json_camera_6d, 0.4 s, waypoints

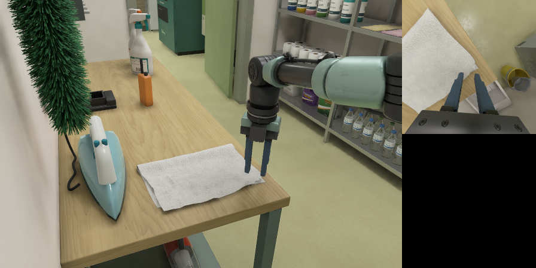R 130 83 752, -1 87 49, 94 18 -29, 26. Camera 1376, 1 -87 -49
{"arm": {"position": [0.130, 0.083, 0.752], "rotation": [0.341, -0.462, 0.819, 0.940, 0.175, -0.293], "gripper": 0.026}}

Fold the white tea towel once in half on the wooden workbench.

{"arm": {"position": [0.054, 0.074, 0.706], "rotation": [0.016, -0.494, 0.869, 1.000, 0.014, -0.011], "gripper": 0.026}}
